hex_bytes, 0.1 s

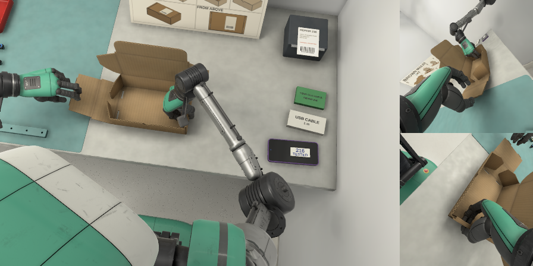R -11 1008 421, 43 90 -4, -89 43 14, 7, tips 15 37 122, 22 58 122, 5 60 121, -11 44 57, -22 42 51. L -340 950 450, 38 91 18, -91 40 -9, 32, tips 15 -24 124, 23 -70 125, 6 -71 125, -10 -40 66, -22 -39 59. Base. Camera 1829, 2 94 34, 100 -3 0

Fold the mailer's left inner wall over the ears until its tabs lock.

800800800800800800FFF80080080080080080080080080080080080080080080084279585A75B7C4857AC6800800800800800800800800800800800800800800800800800800
